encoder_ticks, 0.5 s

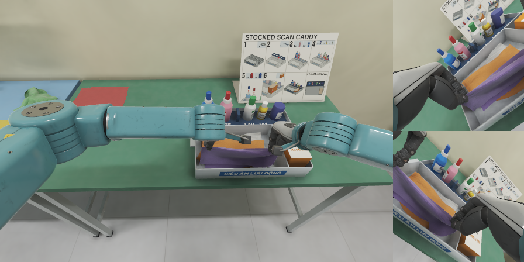R joints 62 60 -73 125 35 -73 68, 459 -238 119, 0 0 -100, 100 0 0, 0, tips 15 41 123, 22 49 125, 4 52 123. L joints 79 8 -92 95 36 -87 90, 487 -39 119, 0 0 -100, -100 0 0, 0, tips 16 -28 124, 20 -41 122, 6 -42 123. Torso joints 343. Base. Head 0 49. Camera 134 0 577, 66 0 -75, 0 -100 0
2749,2732,1213,3472,2445,1220,2826,0,15,41,123,22,49,125,4,52,123,2947,2135,1004,3127,2461,1059,3071,0,16,-28,124,20,-41,122,6,-42,123,343,0,0,2048,2048,2603

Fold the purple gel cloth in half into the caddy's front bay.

2746,2733,1212,3468,2441,1225,2825,0,20,70,108,18,27,113,5,45,119,2944,2133,1002,3126,2458,1060,3073,0,19,-59,111,18,-26,113,5,-36,119,343,0,0,2048,2046,2603
